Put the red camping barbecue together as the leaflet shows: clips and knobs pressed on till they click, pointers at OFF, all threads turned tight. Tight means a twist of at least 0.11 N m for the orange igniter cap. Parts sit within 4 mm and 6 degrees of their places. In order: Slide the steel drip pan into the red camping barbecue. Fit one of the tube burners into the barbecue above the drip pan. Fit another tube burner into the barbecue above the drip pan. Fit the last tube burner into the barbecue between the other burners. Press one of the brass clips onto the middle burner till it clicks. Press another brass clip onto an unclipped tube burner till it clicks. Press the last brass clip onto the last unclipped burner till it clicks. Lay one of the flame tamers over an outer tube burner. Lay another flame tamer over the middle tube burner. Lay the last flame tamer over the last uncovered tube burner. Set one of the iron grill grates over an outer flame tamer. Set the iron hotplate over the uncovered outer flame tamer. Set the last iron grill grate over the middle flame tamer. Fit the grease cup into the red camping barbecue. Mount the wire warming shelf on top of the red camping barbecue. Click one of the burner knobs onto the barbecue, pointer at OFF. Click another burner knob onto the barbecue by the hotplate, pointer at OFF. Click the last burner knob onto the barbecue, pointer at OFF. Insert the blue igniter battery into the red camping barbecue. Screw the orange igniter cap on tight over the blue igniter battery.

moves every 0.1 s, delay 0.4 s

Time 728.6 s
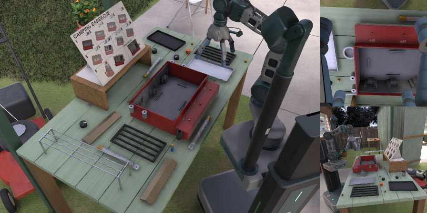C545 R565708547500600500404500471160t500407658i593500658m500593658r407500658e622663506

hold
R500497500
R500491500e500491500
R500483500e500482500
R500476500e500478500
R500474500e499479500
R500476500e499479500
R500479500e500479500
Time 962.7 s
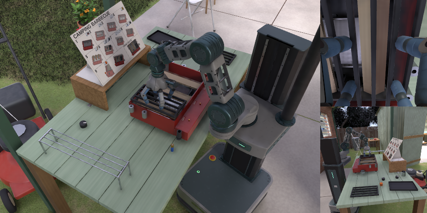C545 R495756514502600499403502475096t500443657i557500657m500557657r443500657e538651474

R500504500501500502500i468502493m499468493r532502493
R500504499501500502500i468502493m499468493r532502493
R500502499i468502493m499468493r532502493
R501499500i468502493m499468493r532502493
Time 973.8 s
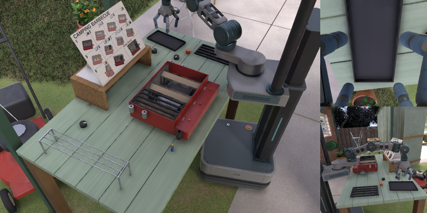C545 R508761703500600500401500490113t500433658i566500657m500566657r434500657e550690645

R501538499
R499532499
R500526500501500500500
R500521501t500494500i506500500m500506500r494500500
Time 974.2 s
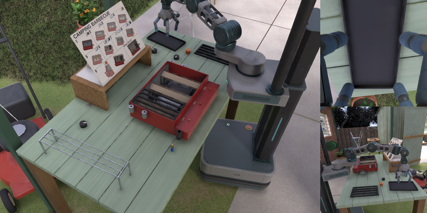C545 R508772702500600499401500490113t500433658i566500657m500566657r434500657e549695645

R500512500t500482500i518500500m500518500r482500500
Ri518500500m500518500r482500500
Rt500485499i515500500m500514500r485500500
Rt500483497i518500498m500517498r483500498
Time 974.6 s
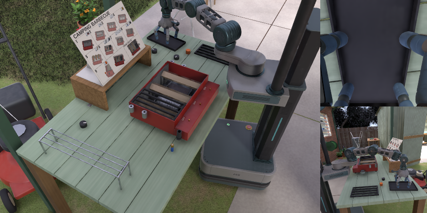C545 R508785702500600500401500490114t500433658i566500657m500566657r434500657e549701646

Rt500480495i520500496m500520496r480500496
Rt500478495i523500495m500522495r477500495
Rt500475494i526500494m500525494r475500494
Rt500473492i529500492m500528492r472500492
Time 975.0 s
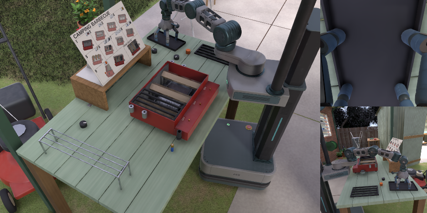C545 R508787702500600500401500490124t500428660i571500660m500571660r429500660e549702646

Rt500470491i531500491m500530491r470500491
R500497499t500468489i534500489m500533489r467500489
R500486497t500465488i537500488m500536488r465500488
R501475489t500463486i539500486m500538486r462500486
R504468475501499500500t500461485i542500484m500541485r460500485
R507471463t500458483i544500482m500543483r457500483
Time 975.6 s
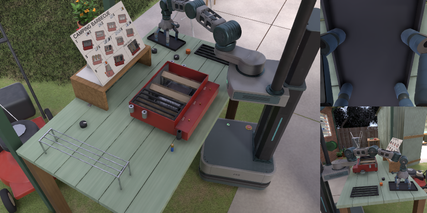C545 R508787702500600500401500490124t500428661i571500661m500571661r429500661e549701646

R508474459500499500500t500456482i547500481m500545482r455500482
R509474459500499500500t500455481i549500479m500548480r453500480
R510474459t500454481i551500477m500550478r451500478
R510475458499499499500i553500475m500552476r449500476
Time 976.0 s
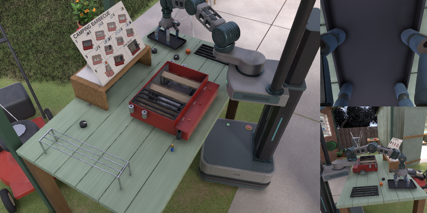C545 R510779695500600500401500489124t500428661i571500661m500571661r429500661e548686637

R509477459499498499500i555500473m500554474r446500474
R509478459i557500472m500556472r444500472e507475462
R509479458500498500500
R509479457
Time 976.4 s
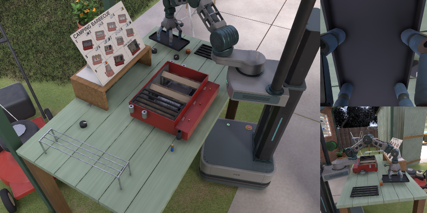C545 R514770677499600501401499488124t500428661i571500661m500571661r429500661e551670622

R510481458500499499500
R509482457499499499500
R508483456499498500500
R508483456500498500500
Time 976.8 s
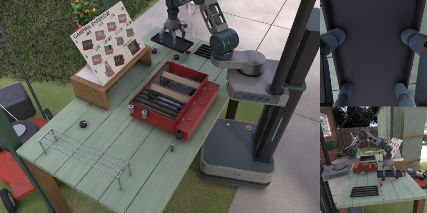C545 R518763660499600501401499485124t500428661i571500661m500571661r428500661e555660606

R508484456500498499500
R507486456499498499500
R506487456499498500500
R505488455
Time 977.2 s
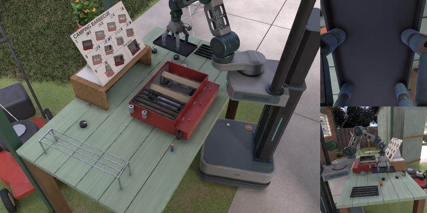C545 R523756639499600501402499483124t500428661i571500661m500571661r428500661e560652590

R505489454500498500500
R504490454
R504490455
R503491455499498499500
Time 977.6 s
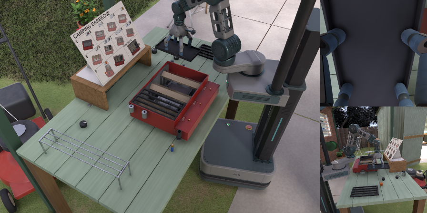C545 R525753623499600500402499480124t500428661i571500661m500571661r428500661e566647575

R502492454
R501493454500498500500
R501493454500498500500
R500493454
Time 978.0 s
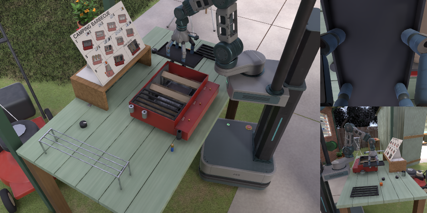C545 R527750603499600501402499479124t500428661i571500661m500571661r428500661e574644561

R499494455499498500500
R499498464
R500506479
R500509493
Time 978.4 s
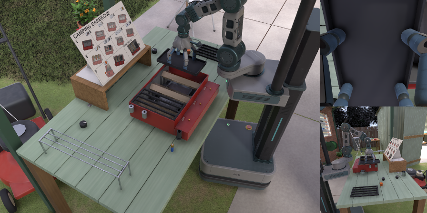C545 R528748583500600501403500477124t500428661i571500661m500571661r428500661e581643550

R500504500
hold
hold
hold
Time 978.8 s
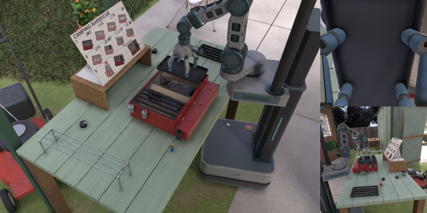C545 R528750570500600500403500475124t500428661i571500661m500571661r428500661e582643547

R500504500499500498500
R501510499498500497500
R499510501499500497500
R497504502
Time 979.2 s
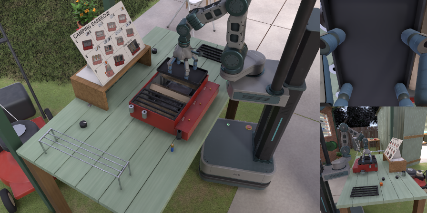C545 R528752570500600500403500475124t500428661i571500661m500571661r428500661e582643547

R498502501500500501500e498502497
R500503500501500503500e502501495
R500504500
R501504501501500502500
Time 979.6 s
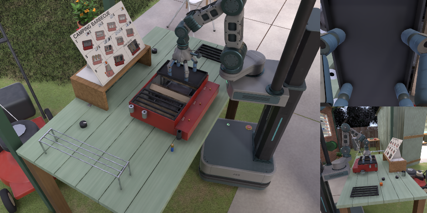C545 R528756570503600499403503475124t500428661i571500661m500571661r428500661e576644550

R501502501
hold
hold
Rt500491495i512500494m500511494r488500494
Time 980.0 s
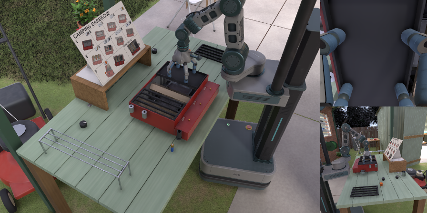C545 R528759570500600500403500475124t500428661i571500661m500571660r428500661e576644549

Rt500498496i503500496m500502496r497500496
Rt500501497i499500497m500498497r502500497
Rt500502499m500497499
Rt500501500m500499500r500500499
Rt500513500i480500500m500480500r519500500
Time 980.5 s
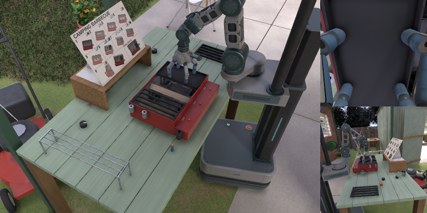C545 R528759570500600500403500475124t500428658i571500658m500571658r429500658e576645549

Rt500525499i462500496m500462496r537500497
Rt500502500i499500500m500501500r501500500
R500494500i512500500m500512500
R500483500
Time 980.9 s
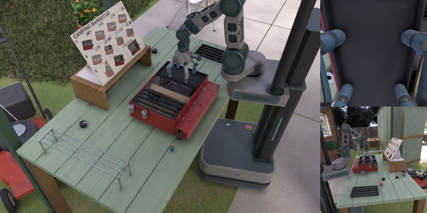C545 R528759571500600500403500475116t500432658i567500658m500567657r432500657e576644549

R505479508t500499500i507500500m500506500r494500500
R514483521t500502500
R523490534t500502500m500499500
R528494540r501500500
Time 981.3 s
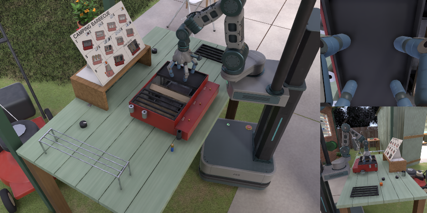C545 R528756570500600500403500475109t500435658i563500658m500563658r437500658e578644548

R530497542
R531499543e498501506
R531500543
R532502542
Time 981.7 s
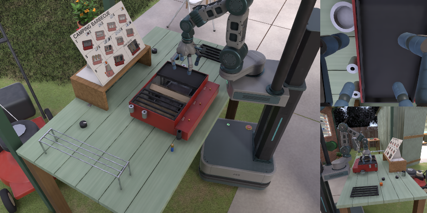C545 R537750585499600500403499475108t500437658i564500658m500564658r436500658e584643549

R531504544
R532505543501501499500
R532505541
R532507541
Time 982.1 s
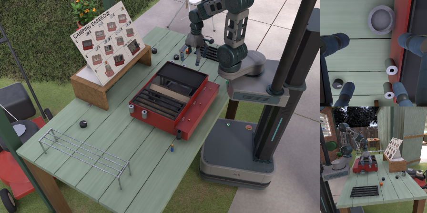C545 R549751601499600499403499475108t500437658i564500658m500564658r437500658e582643554

R532508542500501500500
R532508541
R532508541
R532509541501501499500
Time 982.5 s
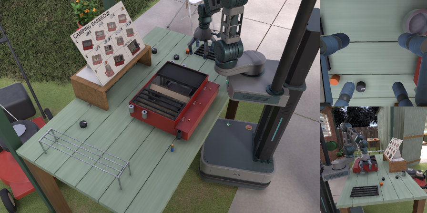C545 R562753620500600500403500476108t500437658i564500658m500564658r437500658e579644565

R532509541
R531508541501501500500
R530506541501501500500
R528505540
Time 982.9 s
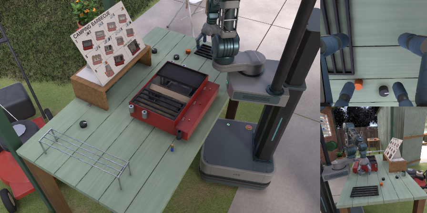C545 R576757638500600499403500477108t500437658i564500658m500564658r437500658e579645583

R521507531500501500500
R511512516
R503512505
hold
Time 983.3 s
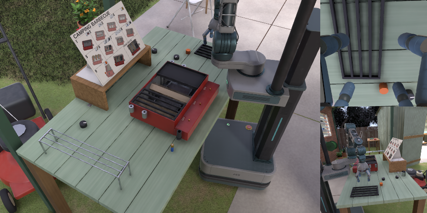C545 R588760655500600500403500478108t500437658i564500658m500564658r437500658e583649600

hold
hold
R500511499
R500523499500500499500
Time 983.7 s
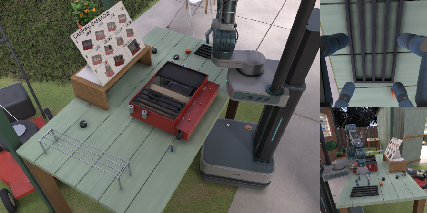C545 R591764660499600499402499478108t500437658i564500658m500564658r437500658e584651606

R500533499
R500537498501501499500
R500535498
R500530499e501517515
